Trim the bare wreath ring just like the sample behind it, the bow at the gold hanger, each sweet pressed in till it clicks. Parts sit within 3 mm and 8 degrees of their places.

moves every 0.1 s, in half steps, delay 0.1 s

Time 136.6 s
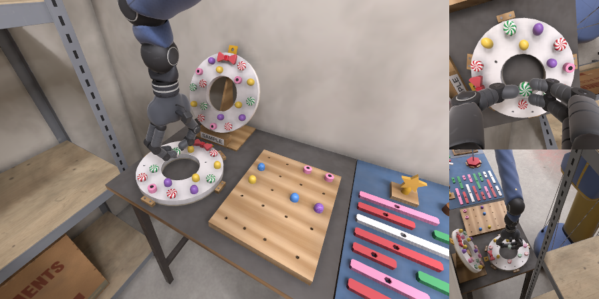C539 R462598369499600499425498434016t500480658i515518660m485518660e538468304

R417500547502494500500t500509496i500491495m500490494
R427502542502494500500t500507497i500492496m500492495
R446504530502496502500t500508497m500491495
R465506519502496502500t500507497
R485502509m500492495
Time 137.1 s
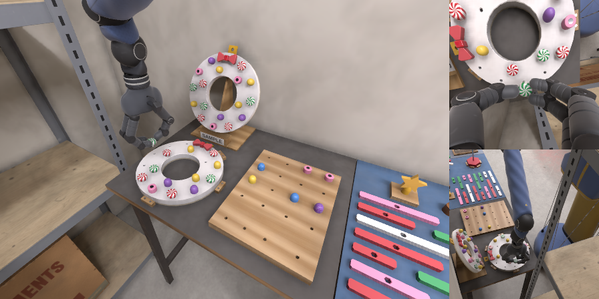C539 R442599381499600498428497430016t500480658i515518660m485518660e514471310

hold
Rt500507497
hold
hold
hold
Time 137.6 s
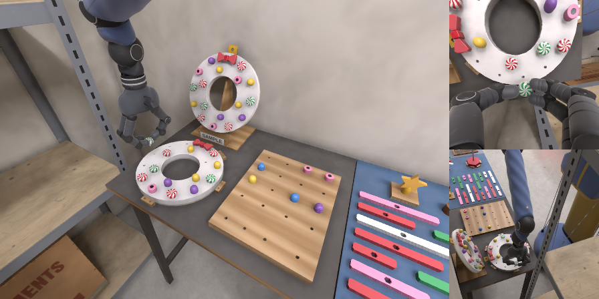C539 R440600382498600499429498430016t500480658i515518660m485518660e512472311

hold
R500498498
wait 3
R504512496
R508526493
R508530493
R506526496
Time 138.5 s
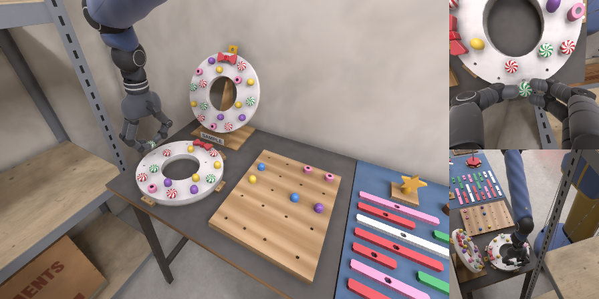C539 R441603382498600499429498430016t500480658i515518660m485518660e513474311

R502526498
R500524498
R500514498
hold
hold
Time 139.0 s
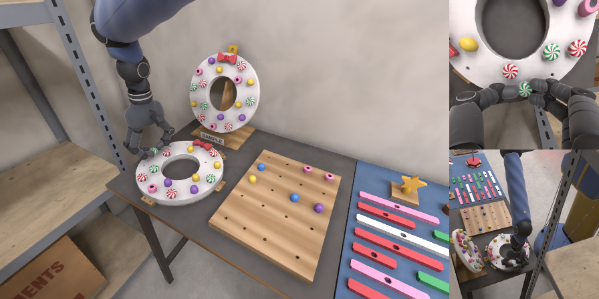C539 R442609382498600499429498430016t500480658i515518660m485518660e513478311

hold
R498506498
R498514498
R498520498
R500526498i500492495m500491495
R500524498t500512495i500490496m500490496
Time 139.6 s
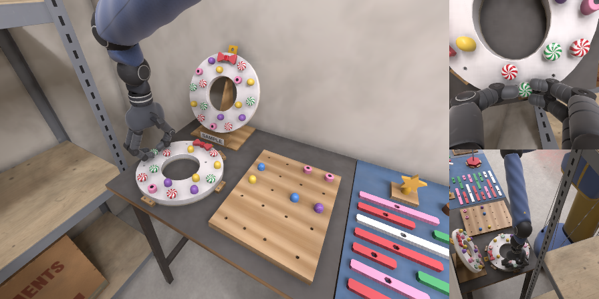C539 R442611382498600499429498430016t500480657i515518659m485518659e513480311

R500522498t500515493i500488495m500487495
Rt500517492i500486494m500486494
hold
Rt500513495i500489496m500489496
R500512498t500504499i500496499m500496499
R500504498t500499500i500501500m500501500
R500502498t500497500i500502500m500502500e494496500
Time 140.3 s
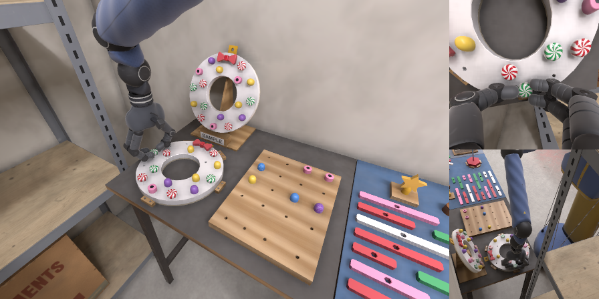C539 R442611382498600499429498430016t500480656i515518658m485519659e513480311

R498500496t500496500i500503500m500503500
R498494496i500503500
R500488496m500502500
R500480498t500499501i500502501m500502501
R498474498t500499502i500502501m500502501
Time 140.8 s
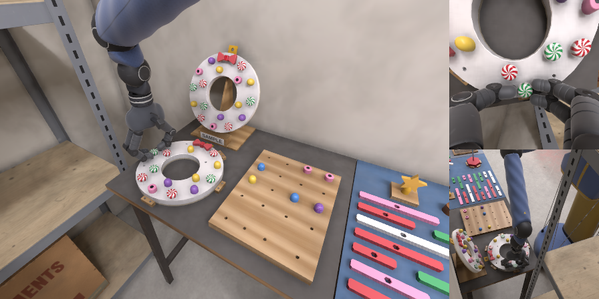C539 R442611382498600499429498430024t500476656i515522658m485522659e513478311

R498468498t500499502i500502501m500502501
R502464498t500501501i500501501m500501501
R513466493t500503500i500499500m500499500
R529472484t500501500i500498500
R550480474t500502500i500499500
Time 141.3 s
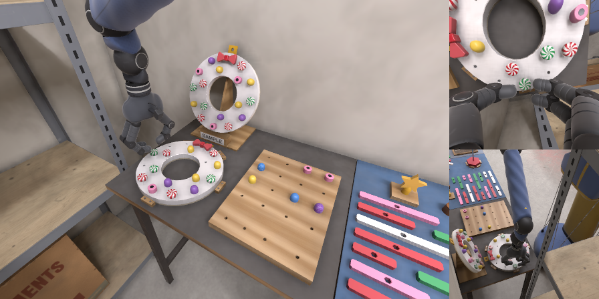C539 R443603381498600499429498430025t500476658i515524660m485524660e515473310

R568484467t500499500i500501500m500500501
R583490461t500501500i500499500m500499500e578484478
R591494457t500499500
R593496455i500499501
R595498454500500498500
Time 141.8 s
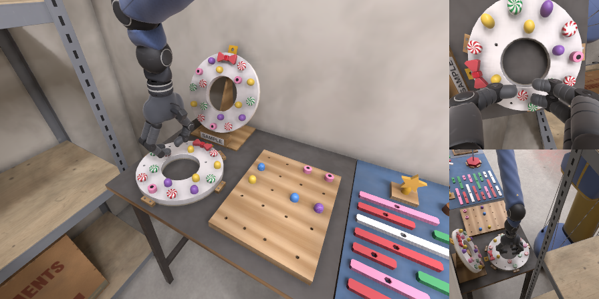C539 R462600372498600499429498430023t500477658i515522659m485522660e536468305

R593498455
R593498455e577490462
R593498455e577488458
R593498457e575492456
R591500455e574492452
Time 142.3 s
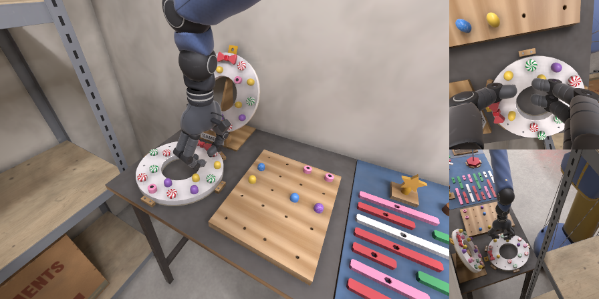C539 R487600360499600500429499430024t500476658i515522660m485522660e559464293

R591498455
R593498457
R593496457
R593498455e564494445
R593498455e564492441
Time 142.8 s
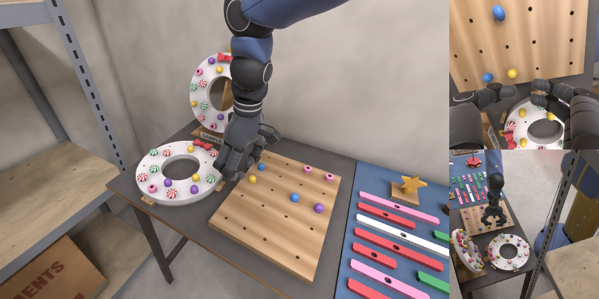C539 R513600348499600500429499429024t500476658i515522660m485522660e580462278

R593498457500500498500e560494441
R593498455e559496437
R593498455e557498435
R591498457e553498436
R583500459e546502442
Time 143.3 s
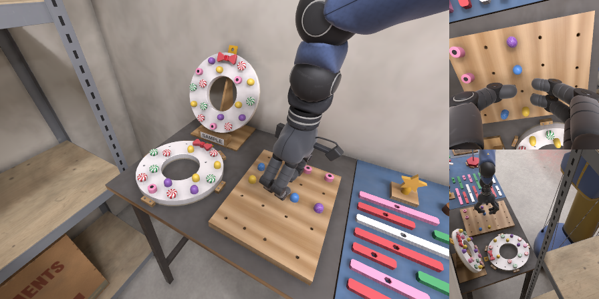C539 R539600336499600500429499429024t500476658i515522660m485522660e597459261

R570502466e536502451
R550504474
R535506483
R517502491
hold
